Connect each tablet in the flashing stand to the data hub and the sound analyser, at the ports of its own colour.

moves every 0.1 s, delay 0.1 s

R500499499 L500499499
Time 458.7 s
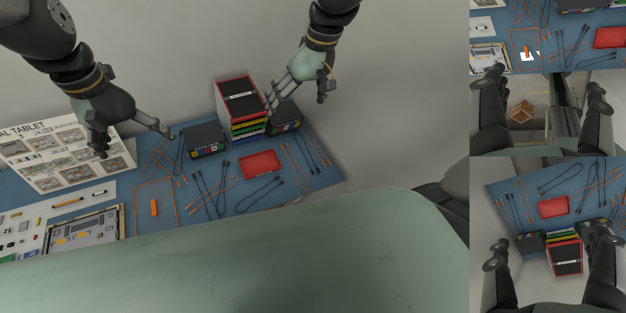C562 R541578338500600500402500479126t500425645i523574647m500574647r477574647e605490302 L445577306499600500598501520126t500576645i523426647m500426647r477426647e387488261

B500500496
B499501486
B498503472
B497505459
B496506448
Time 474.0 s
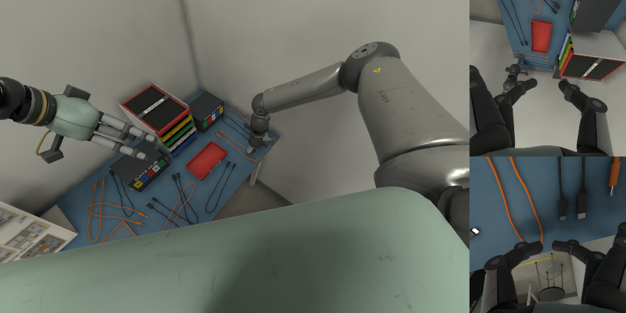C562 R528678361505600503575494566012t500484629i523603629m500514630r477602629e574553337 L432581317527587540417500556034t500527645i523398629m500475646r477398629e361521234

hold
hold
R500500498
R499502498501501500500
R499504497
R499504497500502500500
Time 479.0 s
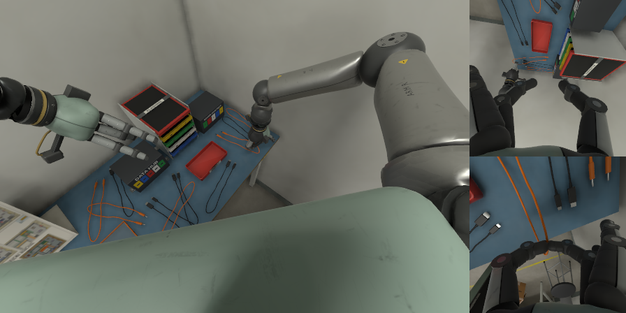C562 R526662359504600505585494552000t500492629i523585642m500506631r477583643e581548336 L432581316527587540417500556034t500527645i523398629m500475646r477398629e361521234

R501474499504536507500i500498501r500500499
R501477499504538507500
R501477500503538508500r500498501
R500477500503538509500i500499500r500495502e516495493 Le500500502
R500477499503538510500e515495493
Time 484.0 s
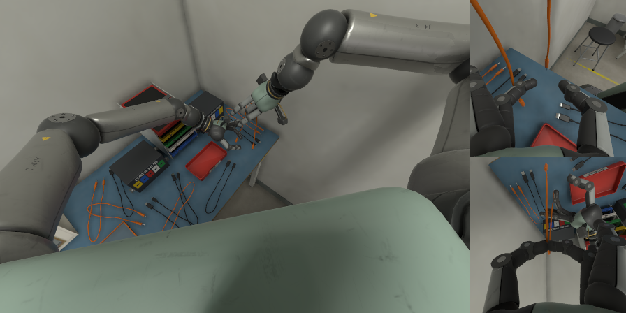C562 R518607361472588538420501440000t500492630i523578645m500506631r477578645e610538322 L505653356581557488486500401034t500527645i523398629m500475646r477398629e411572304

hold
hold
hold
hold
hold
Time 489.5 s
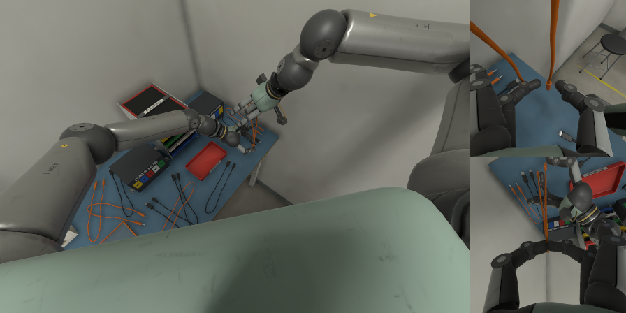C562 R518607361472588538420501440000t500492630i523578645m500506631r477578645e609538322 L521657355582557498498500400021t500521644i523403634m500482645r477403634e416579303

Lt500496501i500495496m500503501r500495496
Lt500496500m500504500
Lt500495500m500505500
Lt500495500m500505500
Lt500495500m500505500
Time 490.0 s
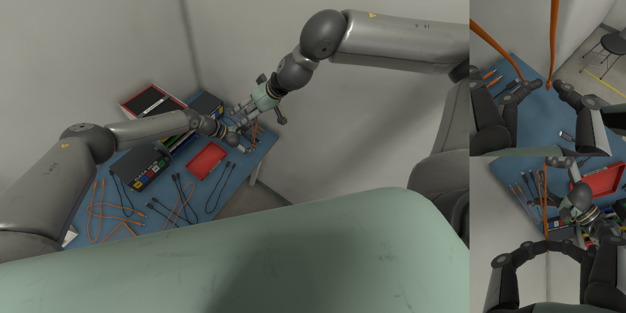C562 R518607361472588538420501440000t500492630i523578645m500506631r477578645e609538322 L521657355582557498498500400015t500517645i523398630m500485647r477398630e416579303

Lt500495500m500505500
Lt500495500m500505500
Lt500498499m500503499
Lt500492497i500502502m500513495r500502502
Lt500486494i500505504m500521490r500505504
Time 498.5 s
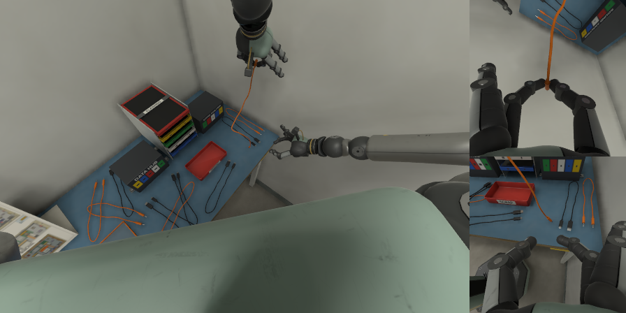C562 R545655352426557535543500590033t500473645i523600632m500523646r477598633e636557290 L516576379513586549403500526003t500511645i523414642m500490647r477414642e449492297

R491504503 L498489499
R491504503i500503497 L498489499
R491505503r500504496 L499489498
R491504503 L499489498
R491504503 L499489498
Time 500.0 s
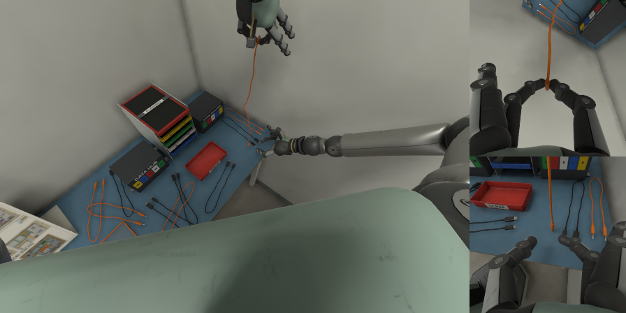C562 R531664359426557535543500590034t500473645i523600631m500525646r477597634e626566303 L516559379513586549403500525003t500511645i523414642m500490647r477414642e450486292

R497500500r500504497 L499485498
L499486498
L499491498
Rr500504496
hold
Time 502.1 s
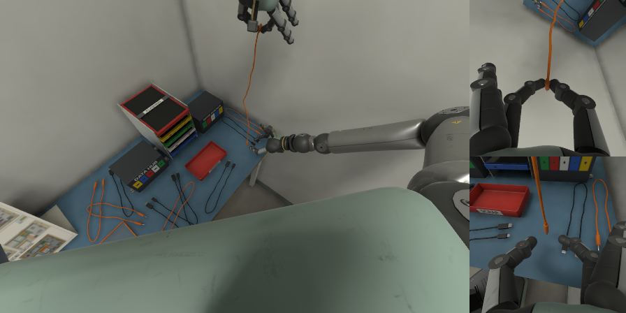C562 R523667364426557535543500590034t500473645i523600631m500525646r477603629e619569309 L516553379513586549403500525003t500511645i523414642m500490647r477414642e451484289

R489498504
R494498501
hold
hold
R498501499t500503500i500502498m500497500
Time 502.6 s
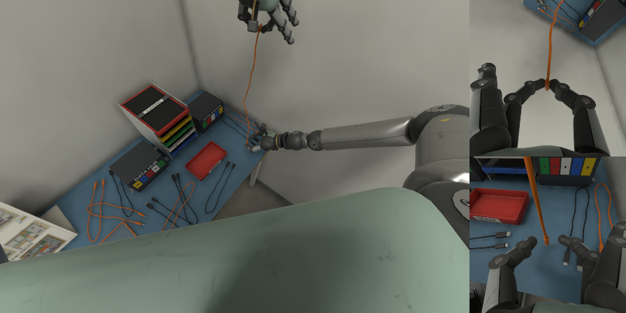C562 R518667366426557535543500590034t500473645i523600631m500525646r477603629e616571312 L516553379513586549403500525003t500511645i523414642m500490647r477414642e451484289

R496503499t500502500m500498500r500499501
R496502499t500507499i500501499m500490498r500496503
Rt500502500i500503497m500499500r500499500
R499499499t500505500m500497500
R499499499t500504500m500498501r500502498
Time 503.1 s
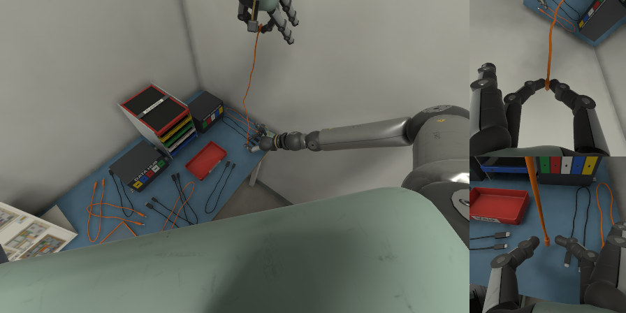C562 R517668366426557536543500590024t500477645i523599632m500520646r477600630e615572312 L516553379513586549403500525003t500511645i523414642m500490647r477414642e451484289

hold
Rt500504500m500496500r500501500
Rt500504500m500496500
Rt500504500m500496500
Rt500504500m500496500
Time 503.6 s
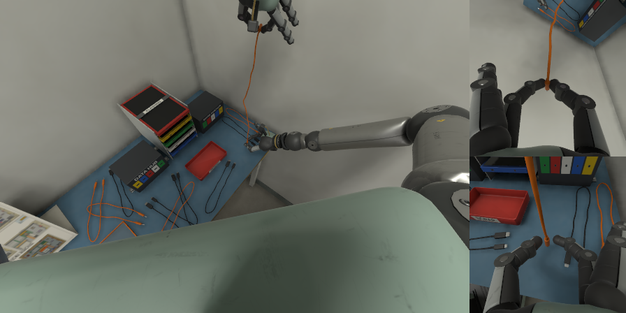C562 R517669366426557536543500590015t500483645i523599632m500516646r477603629e615572312 L516553379513586549403500525003t500511645i523414642m500490647r477414642e451484289

Rt500504500m500496500
Rt500504500m500496500
Rt500504500m500496500
Rt500504500m500496500
Rt500503499i500503497m500495498r500499501
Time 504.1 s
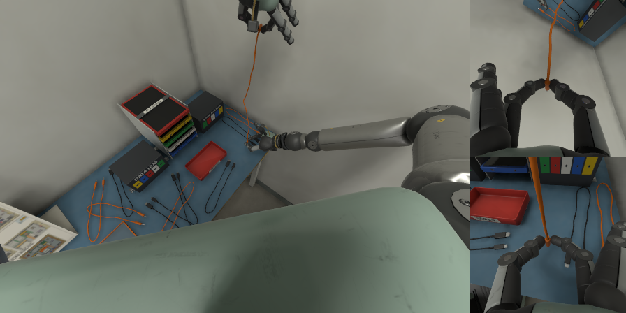C562 R517668366426557536543500590006t500487645i523599632m500511647r477603629e615572312 L516553379513586549403500525003t500511645i523414642m500490647r477414642e451484289

Rt500508496i500500499m500486493r500496503
Rt500513494i500497502m500479489r500494505
Rt500513493i500495504r500494505
Rt500513494i500495504m500479490r500494505
Ri500497502r500494505
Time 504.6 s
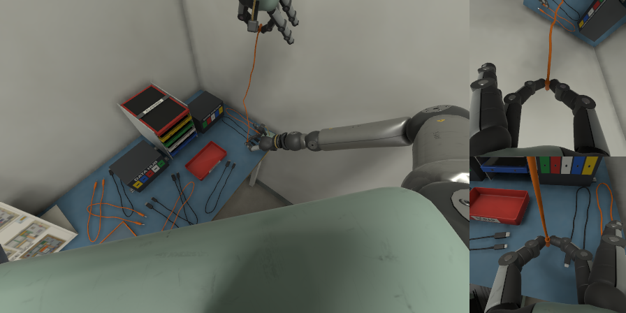C562 R517668366426557536543500590003t500489644i523592638m500509646r477597634e615572312 L516553379513586549403500525003t500511645i523414642m500490647r477414642e451484289

Ri500498501r500493505
Ri500498501r500493505
Ri500497502r500496503
R500498499i500495503r500496502 L497499498
R502495500499500498500r500499501 L492502496
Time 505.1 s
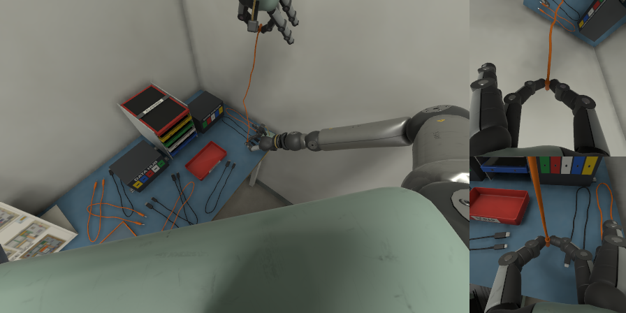C562 R517668366426557536543500590003t500489644i523588640m500509646r477589640e615572312 L516553379513586549403500525003t500511645i523414642m500490647r477414642e451484289

R505490500499500496500 L485505493
R508485501498500495500i500498501r500498501 L475508489
R511480502497500493500i500498501r500499500e507478501 L467511486e469495497
R513474504497498490500 L460514484
R515469506499496487500i500498501r500498501 L454516482500499500500
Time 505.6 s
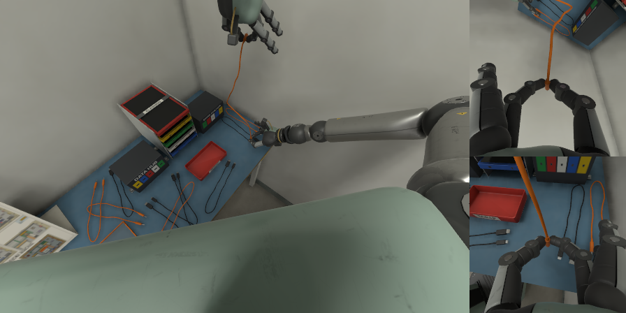C562 R522662367432565533543499590003t500489644i523584643m500509646r477586642e618565312 L504558374513586549403500525003t500511645i523414642m500490647r477414642e440483288

R516464507504490483500i500498501r500495502 L453518482500497500500
R515459508510483480500 L455518483499496500500e466502492
R512459508516477478500 L463515485498494500500
R509462507519472477500i500498501r500496502e496470507 L471511488498493501500
R506464507520469477500e491470509 L477509491498493501500
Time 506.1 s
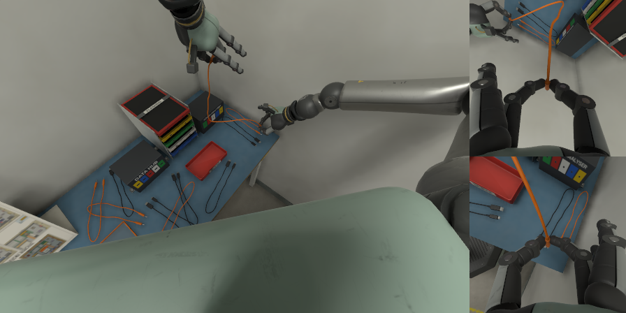C562 R531642372449580530510471595003t500489644i523582644m500509646r477581643e622549312 L482567366510587549402501518003t500511645i523414642m500490647r477414642e420482284

R504467507520468478500 L481508492498493500500
R503467507518468478500 L481507493498492500500
R502465507517467477500 L481507493498492500500
R503467507515467477500e486472509 L481508492498492500500
R503468507514466477500e484471509 L481508492499492501500
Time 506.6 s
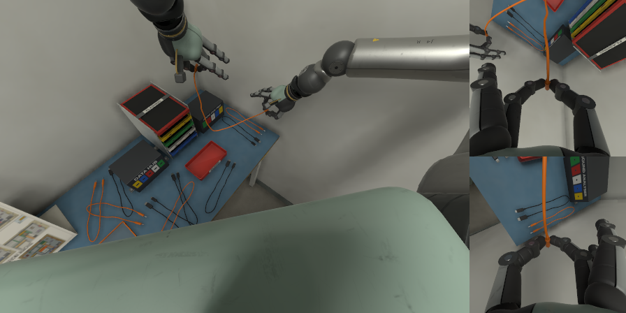C562 R533623377464587534441451564003t500489644i523581644m500509646r477578645e618534314 L471571362503588547400501504003t500511645i523414642m500490647r477414642e415483282

R502469507513465477500e483476509 L482508492499493501500
R500472508511464477500e484483509 L483510491499492500500
R495477510510464478500e479484512 L484512490500492500500
R490485511510462479500e476483513 L486516488500492501500
R481499513510462483500e474489515 L490523483501491501500
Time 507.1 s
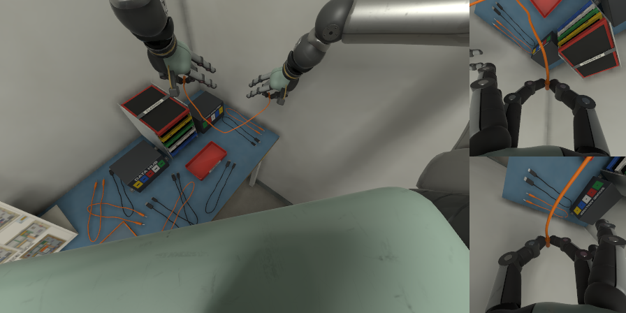C562 R533610382478591535403477498003t500489644i523581644m500509646r477578645e610522318 L462578358495589546401500489003t500511645i523414642m500490647r477414642e412484282

R474513516510463486500e472498518 L494528480502491501500
R469526516509469491500e473514521 L500531479502492501500
R466534515506476497500e477528521 L504530479502493501500
R467539514504481501500e479532519 L507528481502495500500
R467541513504484503500e477530517 L508527481502496500500
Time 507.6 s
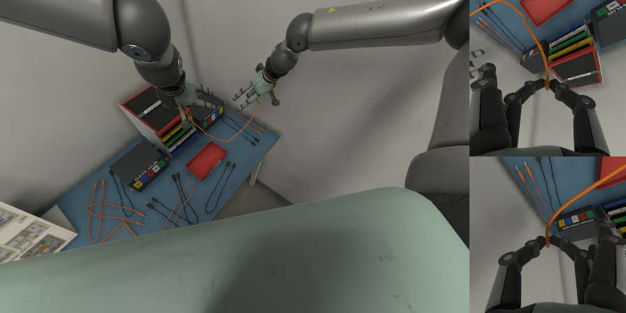C562 R518622391473590535418498442003t500489644i523581644m500509646r477578645e597525327 L462593348487587548403499474003t500511645i523414642m500490647r477414642e416487287

R467540512505486503500e475528515 L508527481502496501500
R468539511505487503500e475530513 L507527482502496501500
R471539510505489503500e475531511 L506527484502496500500
R474540510504490503500e473532510 L505528486502497500500
R479535509503493502500 L504526490502498500500
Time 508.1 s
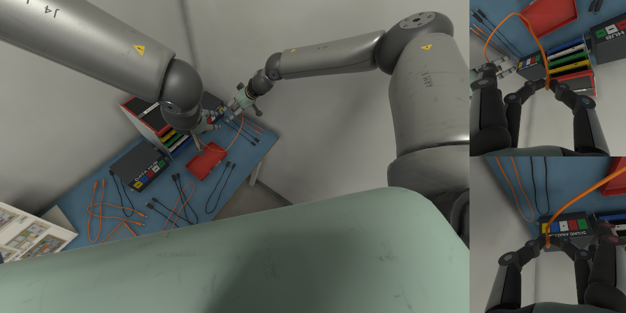C562 R500645398460585533436499423003t500489644i523581644m500509646r477578645e583541335 L465609339482585550406500467003t500511645i523414642m500490647r477414642e427494296

R484531507502495502500 L503524493501498500500
R487529505502496502500 L502523494e514515512
R489528505 L501523495e512516511
R490527505501499500500 L501523496
R491526504501499500500 L499522497501499500500
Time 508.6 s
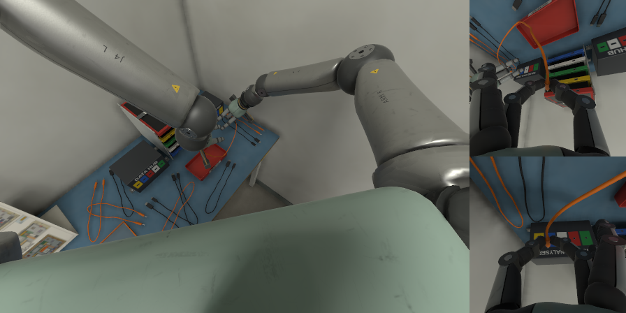C562 R492662402455583532442500419003t500489644i523581644m500509646r477578645e571555337 L467623337481584551406500465003t500511645i523414642m500490647r477414642e436502303

R493521503 L499518497
R496513501 L499512498500500500500
R498506500 L500506498
hold
hold
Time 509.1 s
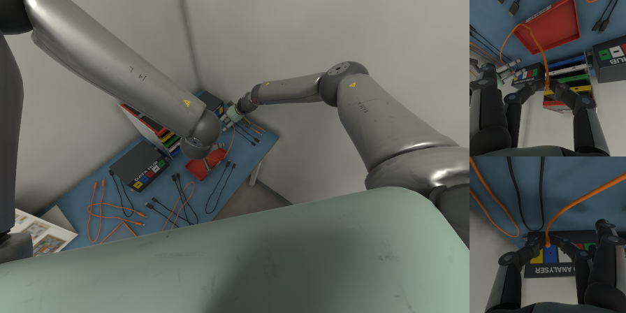C562 R490671403455583532443500418003t500489644i523581644m500509646r477578645e565563336 L467630336480584551407500464003t500511645i523414642m500490647r477414642e439510307

hold
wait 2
R497497499
R495495500
R494494500499500500500
R493495500
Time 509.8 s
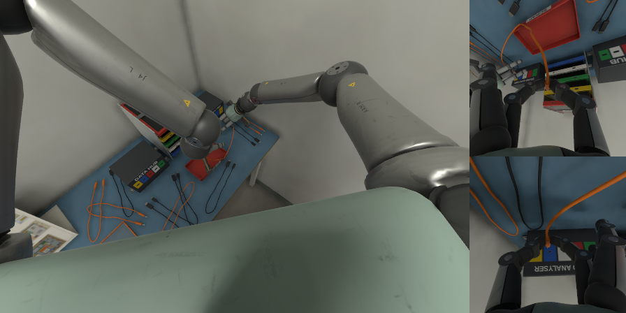C562 R489670404455583532443500418003t500489644i523581644m500509646r477578645e564563336 L467630336480584551407500464003t500511645i523414642m500490647r477414642e439510307

R493496502
R492498504
R492500504
R493501504
R494501504
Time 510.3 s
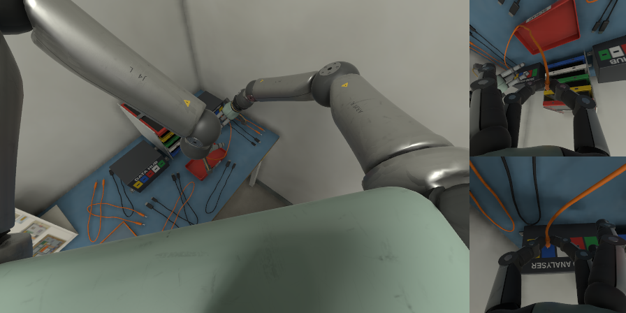C562 R485669406455583531442499418003t500489644i523581644m500509646r477578645e559564336 L467630336480584551407500464003t500511645i523414642m500490647r477414642e439510307

R495501502
R496500501
R496498502
hold
hold
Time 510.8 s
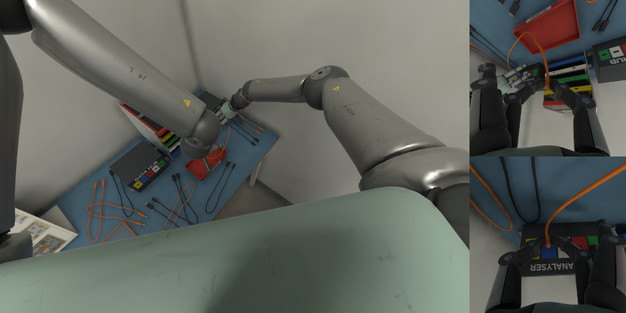C562 R483670408455584531443499418003t500489644i523581644m500509646r477578645e555566336 L467630336480584551407500464003t500511645i523414642m500490647r477414642e439510307

hold
hold
hold
hold
hold
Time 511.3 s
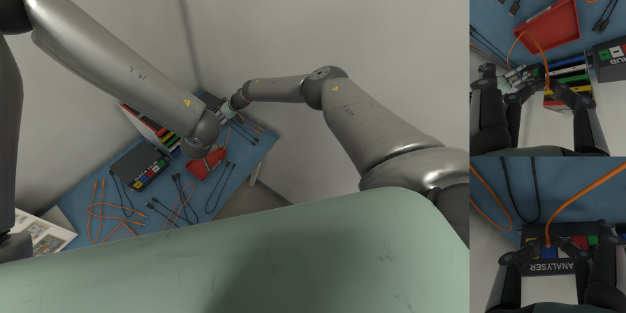C562 R482670408455584531443499418003t500489644i523581644m500509646r477578645e555566336 L467630336480584551407500464003t500511645i523414642m500490647r477414642e439510307

R496497501
R495496501
R494495501
R495496501
R496496501
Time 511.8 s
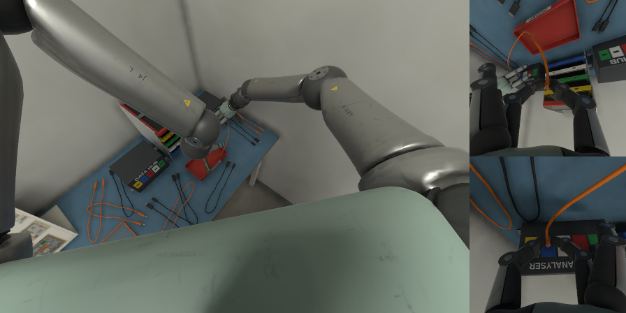C562 R482670408455584531442500418003t500489644i523581644m500509646r477578645e554566336 L467630336480584551407500464003t500511645i523414642m500490647r477414642e439510307

hold
hold
hold
R497498500t500514494m500477488
R498499500t500511495m500482491
Rt500504499m500494498
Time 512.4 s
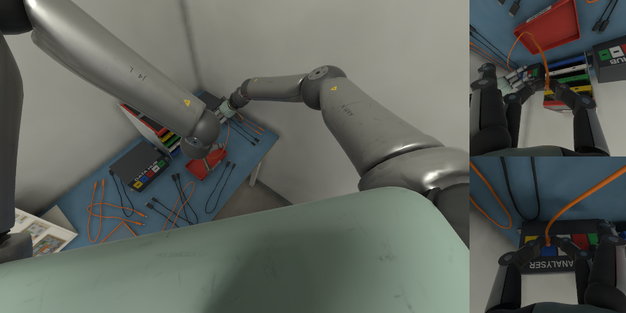C562 R481669408455584531442500418003t500489644i523581644m500509646r477578645e554565336 L467630336480584551407500464003t500511645i523414642m500490647r477414642e438510307

Rt500499500m500501500
hold
Rt500499500
Rt500499500m500500499
Rt500498500m500501500
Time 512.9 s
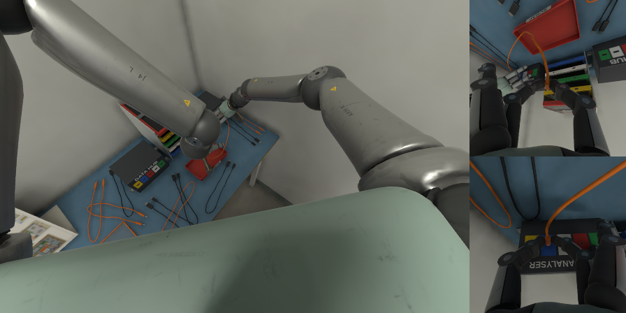C562 R481669409455583531443500418007t500487644i523581644m500512646r477578645e554566336 L467630336480584551407500464003t500511645i523414642m500490647r477414642e439510307

hold
hold
R501496498
R503493496t500501500i500522485m500499500r500525484
R507492493t500504500m500495500
R510493491501500500500
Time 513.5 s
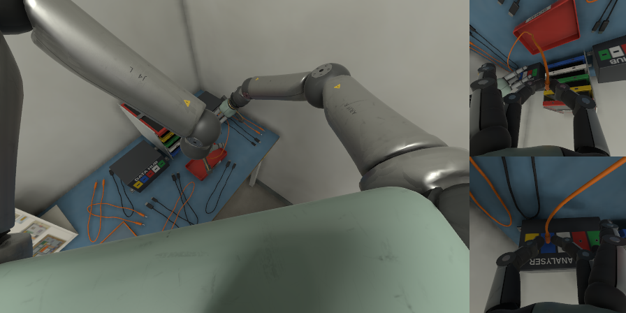C562 R482668408455583531443500418009t500486644i523590639m500512646r477590639e556564336 L467630336480584551407500464003t500511645i523414642m500490647r477414642e439510307

R513495491501499501500m500495500e515492501
R514498491501499501500t500504500m500495500
R510503492501500501500m500496500
R505506494t500504501
R502508497t500504501
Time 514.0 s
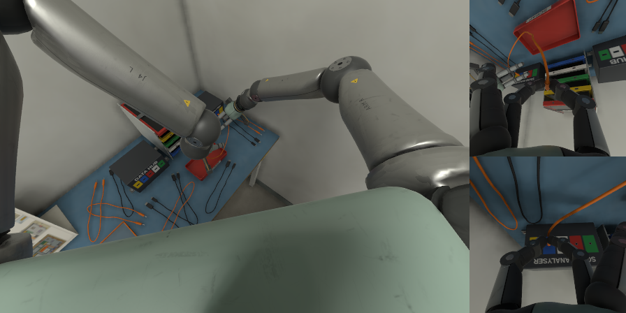C562 R488667404453582533443500418000t500490645i523602630m500506647r477602629e564561337 L467630336480584551407500464003t500511645i523414642m500490647r477414642e439510307

R498508500t500504499m500492497r500499500
R496505501t500510495i500497502m500482492r500497503
R495501502t500516491i500494505m500474485r500494505
R493499504t500517491i500494505m500473485r500493505
R491497504i500494505m500474485r500493506
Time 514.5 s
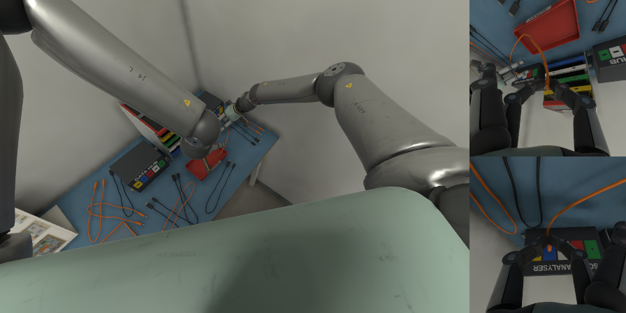C562 R487670405453582532443500418000t500493645i523598633m500504646r477598634e563564337 L467630336480584551407500464003t500511645i523414642m500490647r477414642e439510307

R490496505501500501500i500494505r500493505
R489495506i500493505r500493504
R486493506i500494504r500493504
R483492507r500494504
R483492507i500496502r500493504
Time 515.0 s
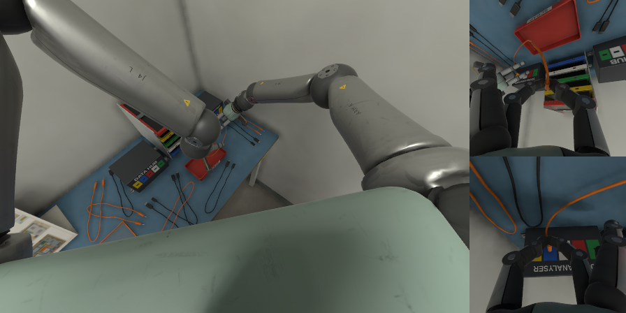C562 R485670406454583532443500418000t500493645i523589640m500504646r477587641e559565337 L467630336480584551407500464003t500511645i523414642m500490647r477414642e438510308

Ri500496503
R488496505i500495503r500498501
R489497505r500498501
R495498502i500500499
R501499499i500500499 L498500500
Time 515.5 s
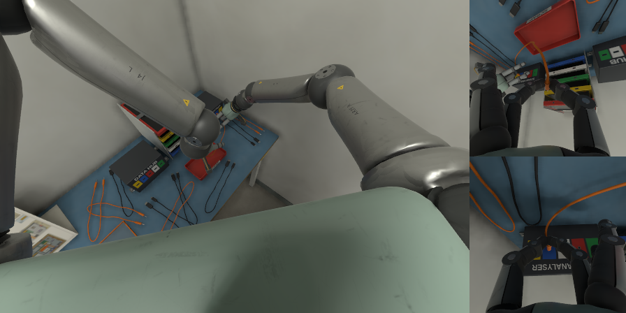C562 R484670407454583532443500418000t500492645i523583643m500504646r477581644e557565337 L466630337480584551407500464003t500511645i523414642m500490647r477414642e437510308

R501499498i500499500
Ri500495502r500499500
Ri500494503
Rr500499500
Rr500498501
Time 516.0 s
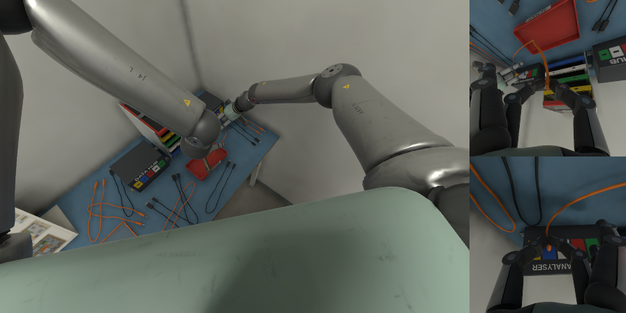C562 R486670406453582533443500418000t500492645i523579644m500504646r477579645e561564336 L467630336480584551407500464003t500511645i523414642m500490647r477414642e438510307

hold
Rr500499500
R499499500t500511494i500506497m500482490r500506497
R500498499t500501498i500515491m500497497r500514492
R501497498t500494500i500519489m500507500r500519489
R501494497t500494500i500516489m500509500r500517489
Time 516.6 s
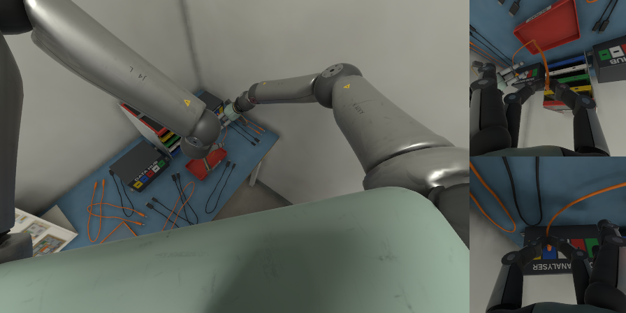C562 R486670405453582533443500418000t500491644i523586641m500505646r477586641e562564336 L467630336480584551407500464003t500511645i523414642m500490647r477414642e439510307

R502488497i500512491m500509501r500513490
R504482496500500499500m500505501
R507474494i500507494m500501500
R507467493499500499500r500504497e513474502
R508462494i500504496m500499500e513472502 L500499499
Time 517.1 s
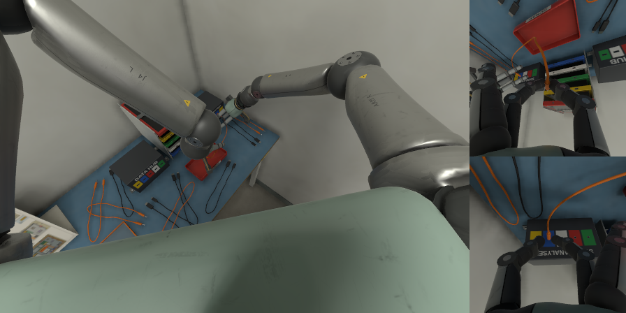C562 R489661403454582533443501418009t500486645i523600632m500513647r477600632e567558337 L467630336480584551407500464003t500511645i523414642m500490647r477414642e439510307

R505461494499499500500r500502498e514473499 L499499501500499500500
R501460495500497500500e510475500 L498499504500497500500
R498458498500495501500e508475499 L498499507500495500500
R491453501500493502500 L498500511499493499500
R486450502500491503500 L498500515499491499500
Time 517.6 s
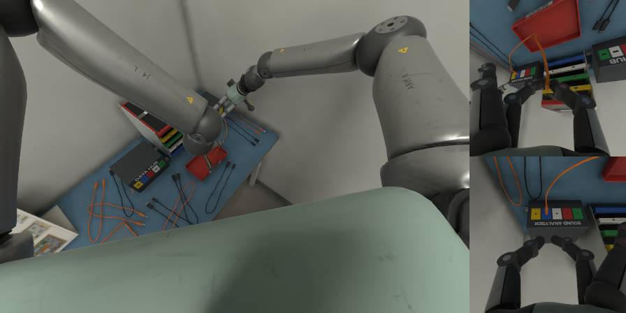C562 R490639402451582530447500415009t500486645i523603629m500512647r477602629e575543337 L466631339478584549409500459003t500511645i523414642m500490647r477414642e439511307

R482447503501489504500 L497499518500489500500
R482448504501489504500 L497499518500488500500
R480446504502489504500 L497499518500488500500
R481448504502490504500 L497499518500489500500e501512503
R481447504502489505500e486481498 L496500519500489500500e498517505
